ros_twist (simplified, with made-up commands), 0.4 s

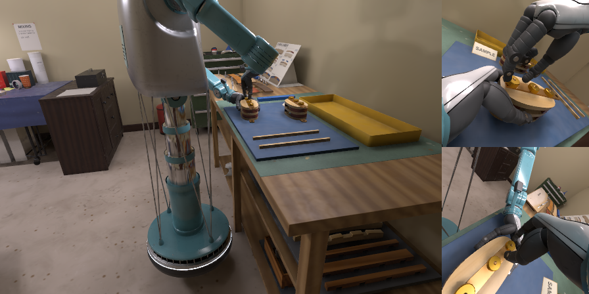R 350 -32 956, 0 -1 -100, 4 100 -1, 17, tips 15 25 124, 15 69 125, 6 44 74. L 340 -62 901, -25 -92 -31, -97 24 6, 70, tips 16 -3 125, 22 -90 125, 5 -87 125. Base. Camera -218 -1164 1266, 32 85 -41, 93 -37 -5

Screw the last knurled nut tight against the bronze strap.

right_twist: {linear: {x: 0.004, y: 0.001, z: 0.001}, angular: {x: 0.02, y: 0.02, z: 2.09}}
right_gripper: {position: 0.016}
right_thumb: {thumb_x: 0.000, thumb_y: 0.000, thumb_z: 0.000}
right_index: {index_x: 0.000, index_y: 0.000, index_z: 0.000}
right_middle: {middle_x: 0.000, middle_y: 0.000, middle_z: 0.000}
left_twist: {linear: {x: 0.000, y: 0.000, z: 0.000}, angular: {x: 0.00, y: 0.00, z: 0.00}}
left_gripper: {position: 0.055}
left_thumb: {thumb_x: 0.000, thumb_y: 0.000, thumb_z: 0.000}
left_index: {index_x: 0.000, index_y: 0.000, index_z: 0.000}
left_middle: {middle_x: 0.000, middle_y: 0.000, middle_z: 0.000}
cmd_vel: {linear: {x: 0.000, y: 0.000}, angular: {z: 0.000}}
